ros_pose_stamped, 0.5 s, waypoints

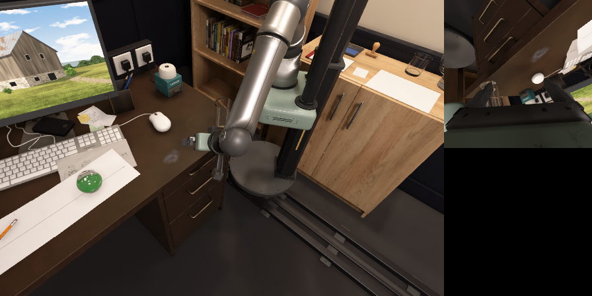R 280 460 839, 47 -53 -71, 88 39 29, 110. Base. Camera 165 989 1418, 7 -67 -74, -98 -17 6
pose: {position: {x: 0.2801, y: 0.4600, z: 0.8392}, orientation: {x: 0.547, y: 0.746, z: -0.081, w: 0.372}}
gripper: {position: 0.1098}
base: {forward: 0.0000, left: 0.0000, turn_left: 0.000}

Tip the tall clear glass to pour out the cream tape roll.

pose: {position: {x: 0.2042, y: 0.4164, z: 0.8415}, orientation: {x: 0.402, y: 0.770, z: -0.160, w: 0.470}}
base: {forward: 0.0002, left: -0.0001, turn_left: 0.000}
